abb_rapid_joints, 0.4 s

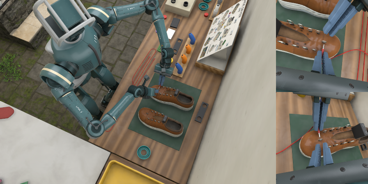R joints 72 25 -92 103 -132 45 -10, 487 63 91, 41 57 -71, 87 0 49, 8. L joints 93 46 -115 95 -64 41 -58, 494 133 79, 9 -54 -84, -99 0 -10, 5. Torso joints 397. Base. Camera 676 -530 1392, -20 38 -90, 90 43 -2
T_ROB_R: MoveAbsJ [71.6,25.4,-91.9,102.7,-132.4,44.9,-9.7], vmax, fine, tool0;
T_ROB_R: g_MoveTo 7.8;
T_ROB_L: MoveAbsJ [92.9,46.1,-114.9,95.4,-64.3,41.2,-58.4], vmax, fine, tool0;
T_ROB_L: g_MoveTo 4.6;
Set_torso [397.1];
Set_base [0.0,0.0,0.0];

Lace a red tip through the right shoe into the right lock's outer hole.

T_ROB_R: MoveAbsJ [73.0,24.4,-92.2,100.3,-125.6,45.1,-12.5], vmax, fine, tool0;
T_ROB_R: g_MoveTo 8.9;
T_ROB_L: MoveAbsJ [92.8,45.7,-114.8,95.0,-64.3,41.1,-58.3], vmax, fine, tool0;
T_ROB_L: g_MoveTo 0.0;
Set_base [-0.3,0.1,0.0];
